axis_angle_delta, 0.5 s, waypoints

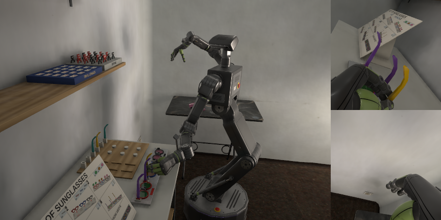R 481 -177 453, 0 0 -100, 100 0 0, 96, tips 15 -12 123, 21 106 124, 4 106 125, -13 107 122, -28 104 102. L 126 807 76, 86 38 -33, 39 -92 -5, 0, tips 14 -41 124, 23 -55 125, 6 -54 126, -11 -43 56, -22 -42 51. Base. Camera -492 1716 782, 47 -81 -34, -86 -50 1

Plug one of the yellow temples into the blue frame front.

right rotation: 0.51 0.85 -0.13 0.1
left position: 0.0 0.0 -0.5; rotation: -0.35 -0.87 -0.36 0.1; thumb: 0.5 -4.0 -2.4; index: -0.3 1.9 -1.0; middle: -0.1 2.0 -1.3; ring: 0.0 0.0 0.0; little: 0.1 0.1 0.1
base: 0.0 0.0 0.0
